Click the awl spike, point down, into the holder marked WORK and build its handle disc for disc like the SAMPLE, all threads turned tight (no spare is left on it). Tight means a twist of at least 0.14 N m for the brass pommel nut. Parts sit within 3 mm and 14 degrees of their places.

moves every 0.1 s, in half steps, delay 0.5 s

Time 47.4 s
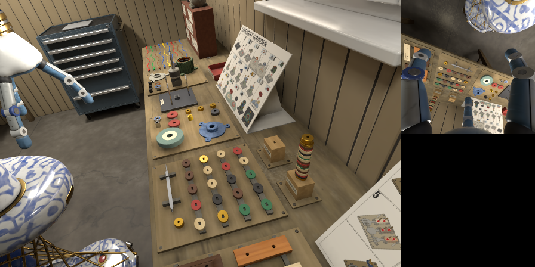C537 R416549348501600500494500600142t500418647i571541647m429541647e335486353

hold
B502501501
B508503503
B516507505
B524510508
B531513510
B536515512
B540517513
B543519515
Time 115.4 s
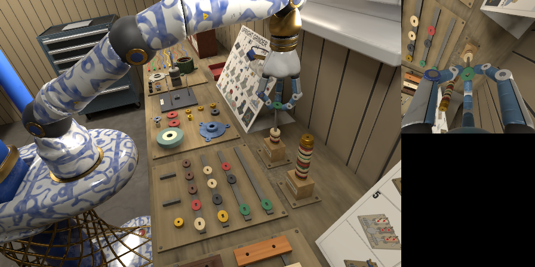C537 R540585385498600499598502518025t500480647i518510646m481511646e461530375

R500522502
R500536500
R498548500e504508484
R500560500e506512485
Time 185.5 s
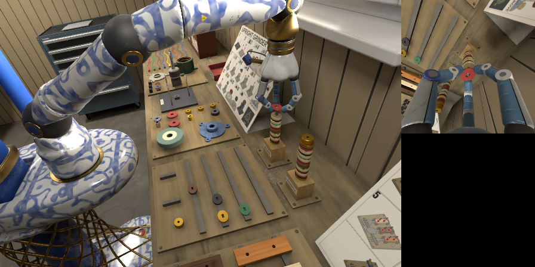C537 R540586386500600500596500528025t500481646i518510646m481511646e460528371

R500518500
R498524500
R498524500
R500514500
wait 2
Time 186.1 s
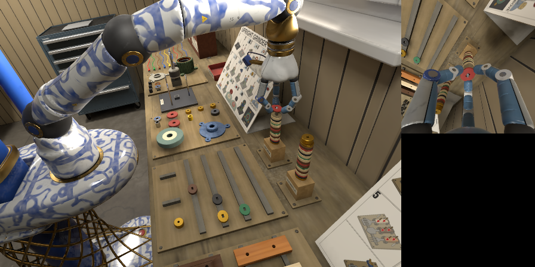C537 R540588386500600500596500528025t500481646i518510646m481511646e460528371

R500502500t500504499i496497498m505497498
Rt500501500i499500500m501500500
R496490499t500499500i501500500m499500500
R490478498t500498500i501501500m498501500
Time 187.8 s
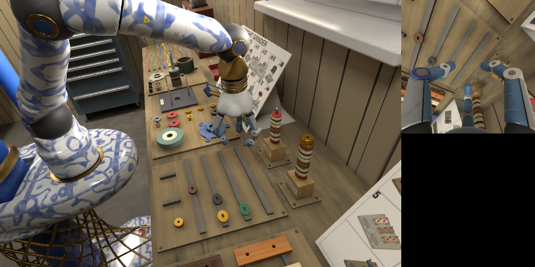C537 R509601373501600500597499524055t500464646i530518646m469518646e437507356

R433544470500504502500
R450532476500504502500
R467520484
R483510492
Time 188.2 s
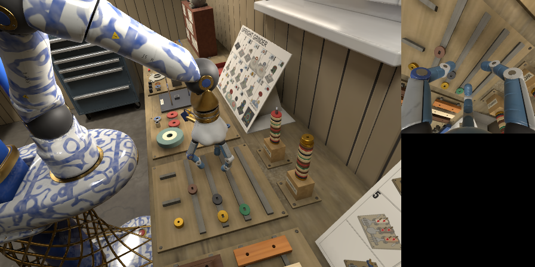C537 R491613365501600500598499521055t500464646i531518646m469518646e428502353

R497502497500500500500
hold
hold
hold
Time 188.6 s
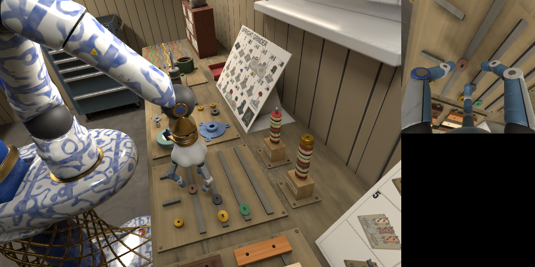C537 R478622359500600500598500518055t500464646i531518646m469518646e423500352

R500510500t500504500i496497500m504498500
R500520500
R500524500t500504500m504498500
R500520500t500504500i496498500m504498500
R500514500t500504500i496498500m504498500e508508492
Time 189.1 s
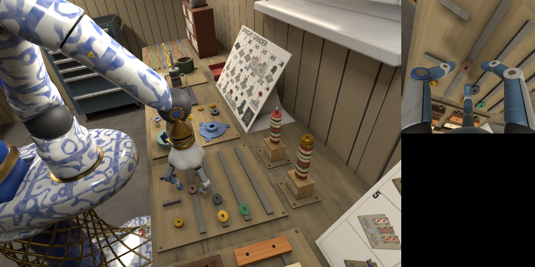C537 R477622358500600500598500518055t500464646i531518646m469518646e422500351

R500508500t500504500m504498500e504506493
Rt500504500i496498500m504498500
Rt500504500i496498500m504497500
Rt500504500i496498500
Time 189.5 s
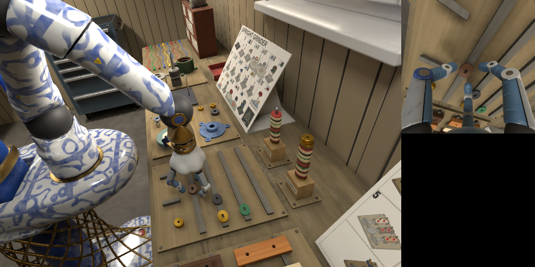C537 R477627358500600500598500518047t500468646i527515646m473516646e424502350

Rt500504500i496498500m504497500
Rt500504500i496498500m504498500
R500496500t500504500i496498500m504498500
R502482500t500504500i496497500m504498500
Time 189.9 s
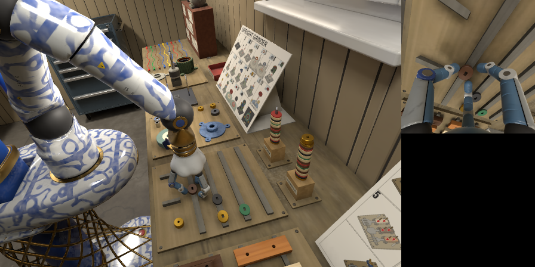C537 R477628358500600500598500518037t500473646i523513646m477514646e426503349

R505464503t500501500i498498499m503498499
R522444511t500504498i493496497m507496497
R542432520t500508496i489494494m510494494
R561432531
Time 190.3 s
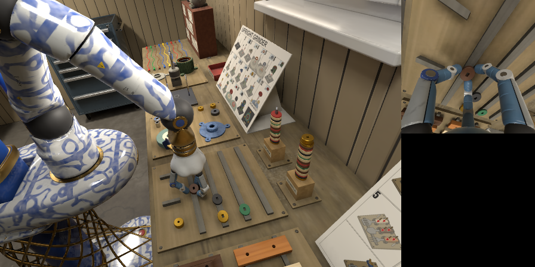C537 R477628358500600500598500518028t500478646i519511647m481511647e426503349

R573438538
R581442540
R581444540i491494496e540520505
R581442542e543522508
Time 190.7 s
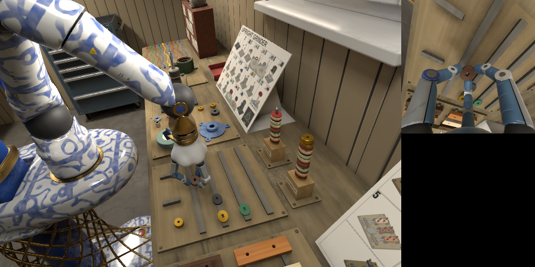C537 R480619360500600500598500518026t500478647i518510647m482510647e422500351

R581442542e546524513
R581442542
R581444540
R583448538
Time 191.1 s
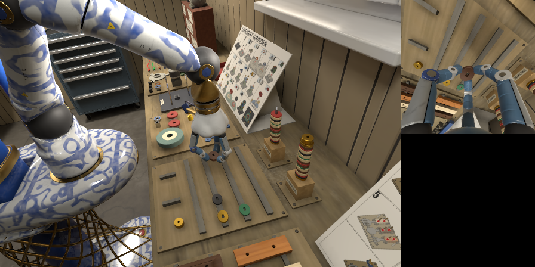C537 R496605368500600500598500518025t500479646i517511646m483510646e426501355

R586454537
R589470531
R587488525
R568500516
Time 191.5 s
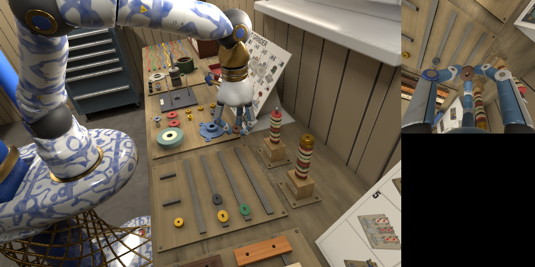C537 R514592377500600500598500518025t500479646i517510646m483510646e436506358

R545504509
R522504503
Ri491493495m508494496
hold
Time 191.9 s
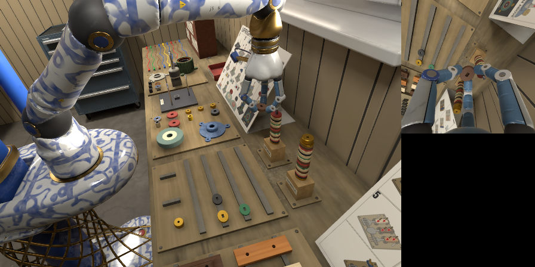C537 R532583384499600501598500518025t500479646i517510646m483510646e451517365

hold
R500504498501500502500
R500506498503500505500
R502508499503500503500
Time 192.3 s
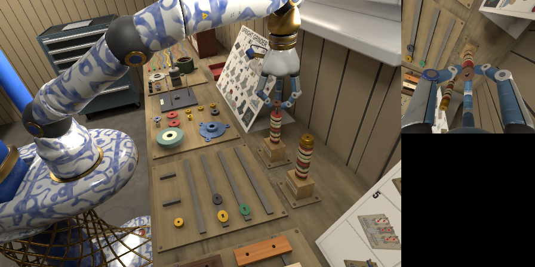C537 R540584386500600501598500518025t500479646i517510646m483510646e461529373

R500510500
R498508500
R498506500
hold
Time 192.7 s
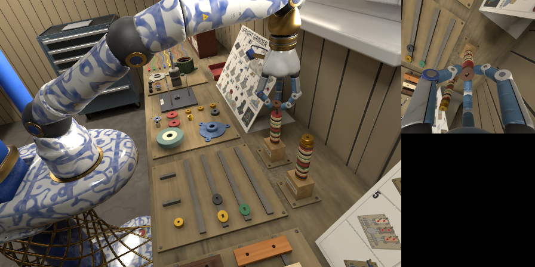C537 R540584385499600501598501518025t500479646i517510646m482510646e461529373

hold
hold
R500508500
R500518500
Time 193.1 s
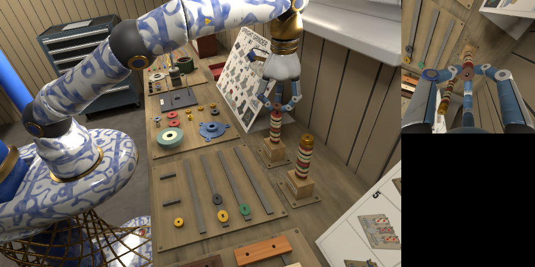C537 R540586386498600502598502518025t500479646i517510646m482510646e462531372

R500522498
R498518500
R498510500
hold
hold
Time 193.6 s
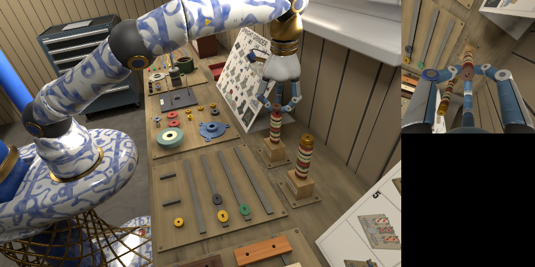C537 R540587386498600502598501518025t500479646i517510646m482510646e462531372

R500502500t500504498i496496498m504497498
Rt500501500i499500500m501500500
R496490501500500502500t500499500i501501500m499501500
R490478500t500498500i501501500m498501500
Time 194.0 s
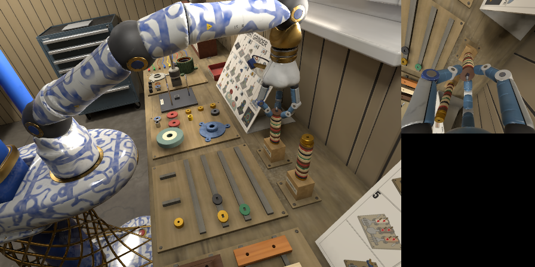C537 R541590385498600502598501518025t500479646i517510646m482510646e461531371

R468478495500500500500t500497500i502500500e472462473
R444488485t500497500i502500499m498500499
R430506467t500491500i507502499m495501499
R429524452t500489500i510505499m491504499
R439540436500500500500i509505500m491505500
R446550425m494503501
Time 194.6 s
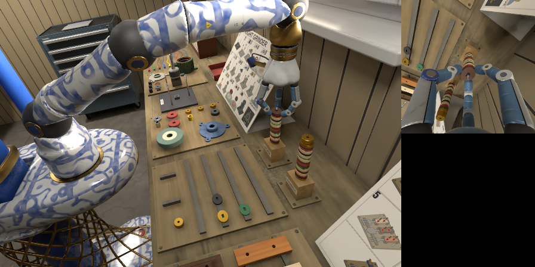C537 R540589385497600502598502518029t500478646i519513647m480512646e461530371

R448554424500500500500t500498501
R448554424
R448554424t500499500
R451554423498500500500e469498458
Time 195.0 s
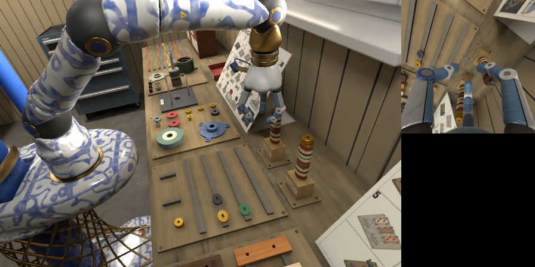C537 R527590379498600502598501518044t500470646i525515646m475515646e449517361

R451554423
R450554424
R453552429499500498500
R456546436
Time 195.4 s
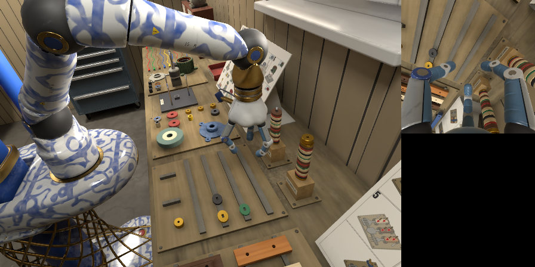C537 R515602363499600502598501518056t500465647i531518646m469518647e440512351

R466534451
R479522468
R490512483
hold
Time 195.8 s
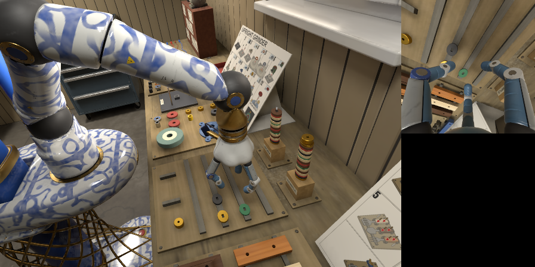C537 R504614346499600501598501518056t500464646i531518646m469518647e433512343

hold
hold
hold
hold
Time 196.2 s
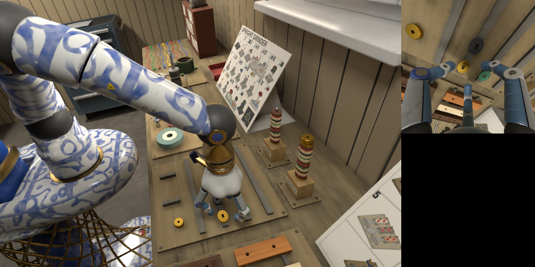C537 R497622335500600500598500518056t500464646i531518646m469518647e430513338

R500510502t500502500i499499500m503499500
R500518502500498500500t500504500i497498500m505498500
R500522500t500504500
R500520500t500504500i497498500m505497500
R500514500t500504500i497498500m504497500
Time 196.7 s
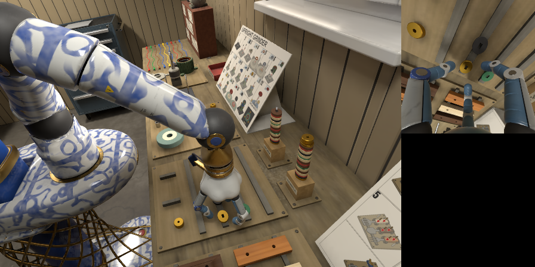C537 R496623334500600500598500518056t500464646i531518646m469518647e430513337

Rt500504500i497498500m504497500
R500502502t500504500i497498500m504497500
Rt500504500i497498500m505497500
Rt500504500i497498500m505497500
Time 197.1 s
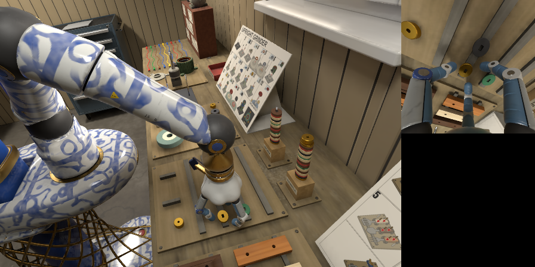C537 R496627334500600500598500519049t500468646i528517646m473516647e431515337

Rt500504501i497498501m505498500
Rt500504501i497498501m505497500
R500496500t500505500i496498500m505497500
R500482500t500501500i495497500m501499500
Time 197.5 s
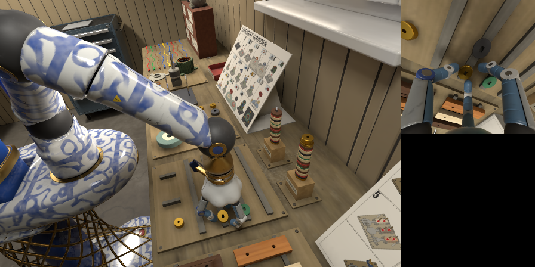C537 R496628334500600500598500518039t500472646i525515646m477513647e432516336

R503464505t500500499i495497499
R513444522t500504499i497498499m504498498e489480514
R525430541t500508497i495497497m509495496
R538432558t500510497i494496497m511494495
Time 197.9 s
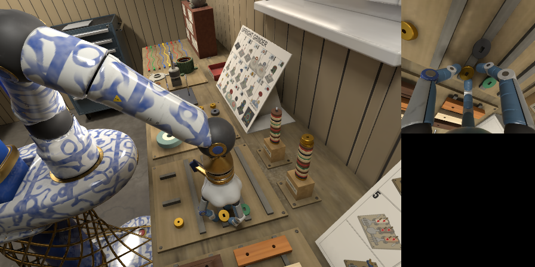C537 R496628334500600500598500518030t500476647i522513647m482511647e432516336

R545440570i492495496m511493495
R548444575t500509497i491495496m510492495
R548444577t500509496
R548444577
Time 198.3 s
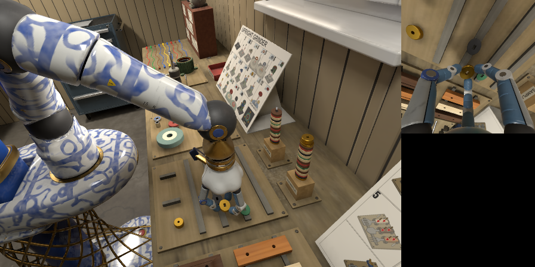C537 R498619337500600500598500518027t500478647i519511647m483510647e430513338

R548442577t500510496i490494495m510491494
R548444575
R548444575
R552446574i491494496e545524537
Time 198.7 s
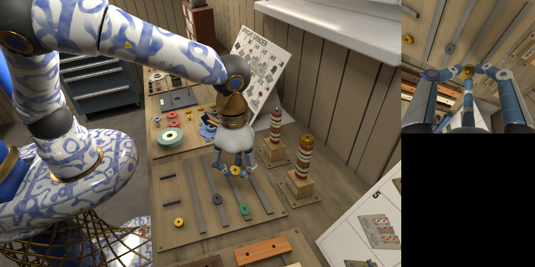C537 R508605353500600500598500518025t500479647i519511646m485510647e433509347

R559452572e552536541
R571470554e563552546
R578486537e570568552
R565498522e559566545
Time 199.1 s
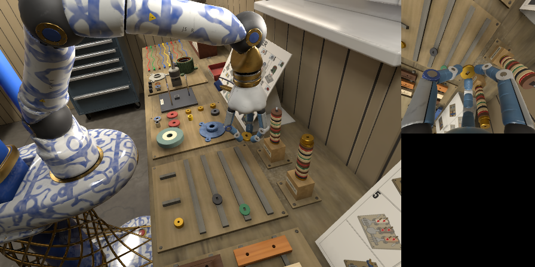C537 R518592370500600500598500518024t500479647i519511646m485509647e440510355

R543504510498500500500
R520504503
R508502500
hold
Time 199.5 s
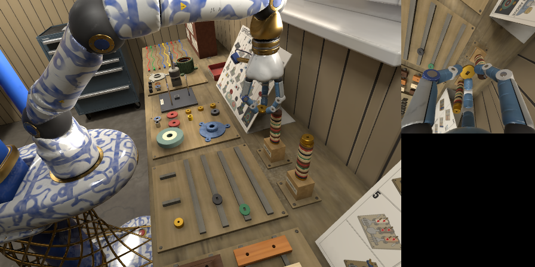C537 R532583383500600500598500518024t500479647i519511646m485509647e451518364

hold
R500502498496494499500
R503506497494486501500
R503508497494490501500
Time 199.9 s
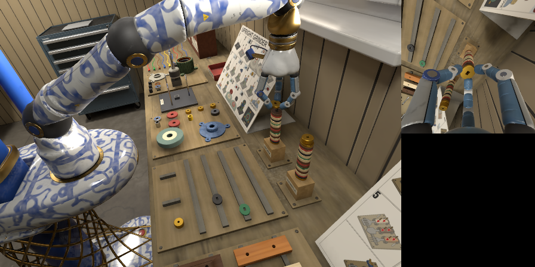C537 R540584386499600500598501518024t500479647i519511646m485509647e461530372

R500508498
R498506500m510490494
R500504500
R500504500
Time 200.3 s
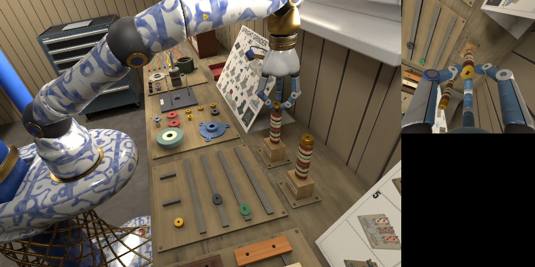C537 R540584385500600498598501521024t500479647i519511646m485509647e461530373

hold
hold
hold
R500508500
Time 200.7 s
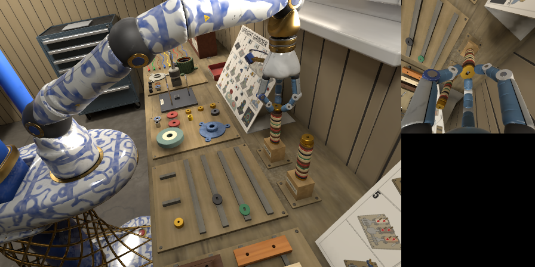C537 R541586385500600496597501524024t500479647i519511646m485509647e461530373

R500516502
R498514500i492494496
hold
hold
R500502500
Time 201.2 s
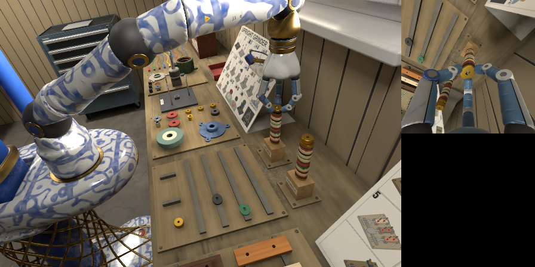C537 R541586385500600496597501524024t500479647i518511646m485509647e461530373

hold
hold
R500504500t500508497i495495498m508493496
R498502500t500503499i498498499m503498499
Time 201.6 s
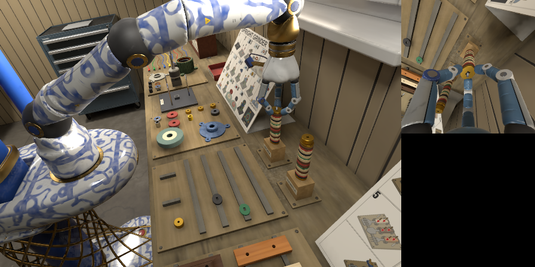C537 R541588385500600496597501524024t500479647i518511646m485509647e461530373

R496492499t500499500i501500500m499500500
R493480496t500498500i501501500m499500500
R471478491t500498500i501500500m498500500
R448486484502496500500t500497500i501500499m498500499
R429502471502486500500t500494500i504502500m494503500
R419518460502474500500t500490500i510505501m489507500e430434440
R417530450501462502500t500491500i509505501m489506500e432448439
R423538445501452502500i506503501e439464444
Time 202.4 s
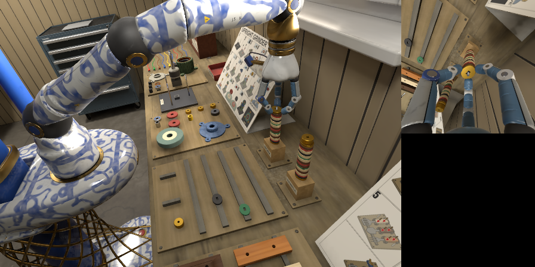C537 R540587385499600496597502524028t500478647i520513646m483511647e461529373

R427544444501450502500i502501500
R426544441503450503500
R426542441503448503500
R426542441502448500500
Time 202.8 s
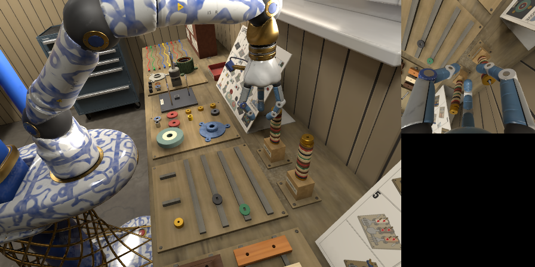C537 R526587379500600496594501534038t500472647i524514646m478512647e447515362

R425542443502450500500
R427542444501450502500e450498457
R427544442501448502500e451504455
R427544442501450502500e450504457
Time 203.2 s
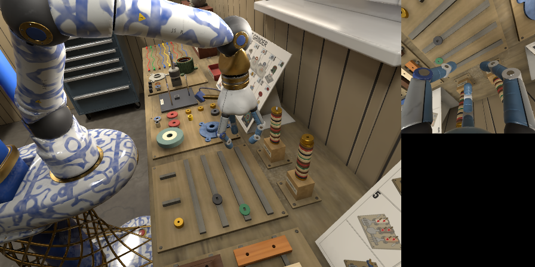C537 R509597367501600497575501566052t500466647i529517647m471516647e434508351

R427542444502450500500e452506460
R429542444500450500500e451508462
R434540447500454500500
R443534456500460502500
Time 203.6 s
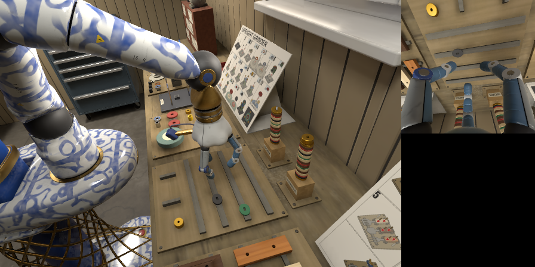C537 R493606354501600498544501590052t500466647i529517647m470517647e422505342

R456524467500470502500
R474514479500482500500
R488508491500492500500
R497502497
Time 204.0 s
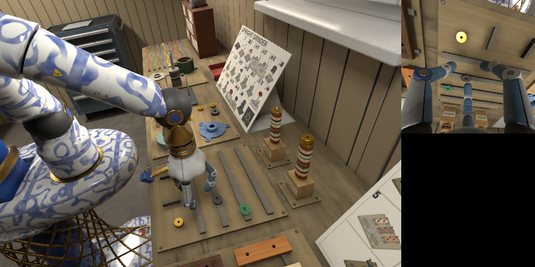C537 R477616341501600500506500600052t500466647i529517647m470517647e410506333

R500500500
hold
hold
R498512500t500507500i495497500m505497500
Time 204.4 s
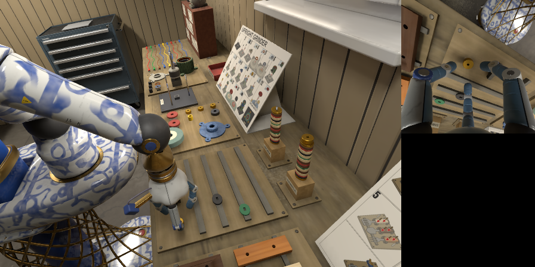C537 R467622334501600500483500599052t500466647i529517647m470517647e403508328

R496522499500500502500t500512500i490494500m510495500
R498526500t500513500i489494500m511494500
R500522500t500506500i490494500m511494500
R500516500t500506500i495497500m505497500
R500508498t500502499i499499499m501499499
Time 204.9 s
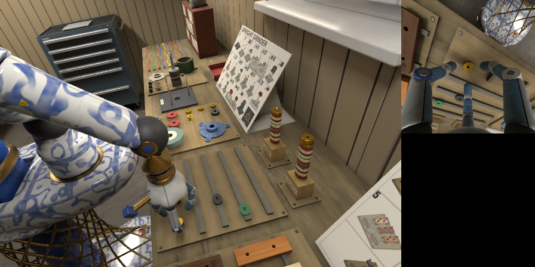C537 R467622333501600500482500598052t500466647i529517647m470517647e403508328

R500502500t500507498i495497497m505497497
R500500500t500510496i489494495m511494495
R500500500t500514494i484491492m516491492
Ri484491492
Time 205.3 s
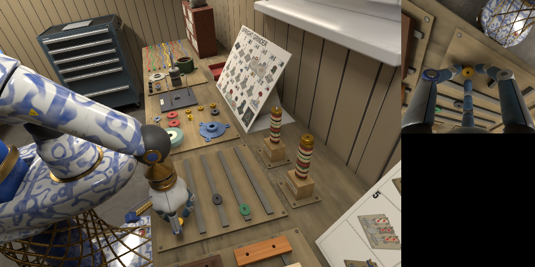C537 R466627333500600500482500598028t500479647i519511647m480511647e406511326

Rm515491492
Rt500511495i486492493
Rm514492493
Ri487492493m513493493
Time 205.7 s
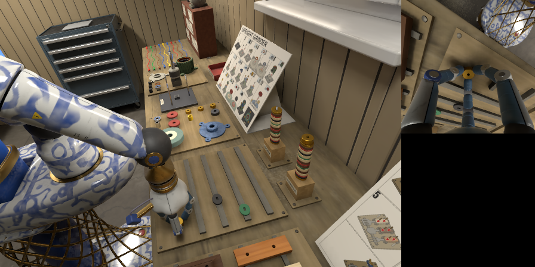C537 R466629333500600500482500598020t500483646i516509646m484509646e407511326

Rt500510495
R500496500i488493494m512493494
R500482500500496500500t500510496
R503462503500492500500
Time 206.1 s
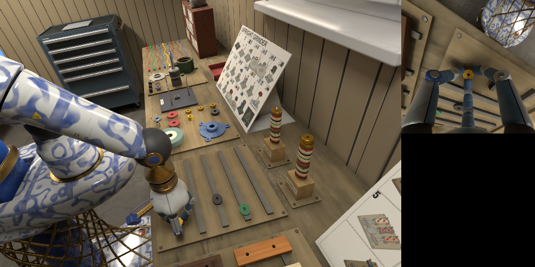C537 R466629333500600500482500598019t500483646i515509646m484509646e407511326

R514442511500488500500e481484512
R530428521500482500500
R551430535500474500500t500509496i489494495m511494495
R567438547502468500500t500508496i490494495m510494495
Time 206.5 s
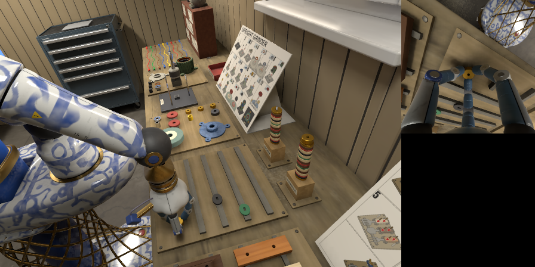C537 R466628333500600500482500598019t500483646i516509646m485509646e406511326

R576444553502466500500i490495496m509494496
R575446555500464500500t500507497i491495496m508495496
R577446555500462500500
R577446555500460500500t500506497
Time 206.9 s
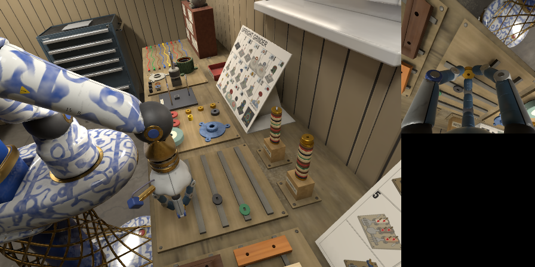C537 R471615336500600499471501596019t500483646i516509646m484509646e403507329

R576446553500460498500
R575446555500460498500e562526515
R573446554500460500500
R576448553500462500500t500508497i490495495m509494496
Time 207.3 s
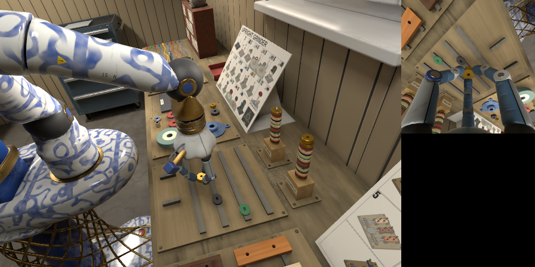C537 R487602348500600500446500584019t500483646i516509646m484509646e412508331

R576448553500464498500i490494495m510494495
R576448553500466498500
R577452555500468498500
R581460556500472498500t500507497m509495496
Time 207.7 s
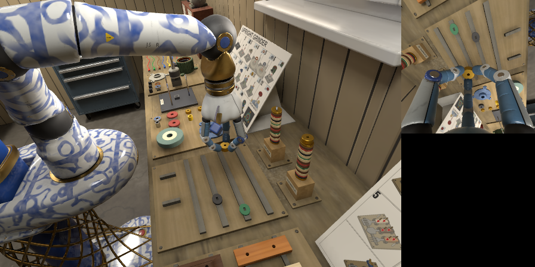C537 R504590360499600500423500564020t500483646i516509646m484509646e426513334

R580478554499480498500i492495496m508495496
R574492552499486498500t500506497m508496496
R558502541499492498500i492496496
R537504525m507496497
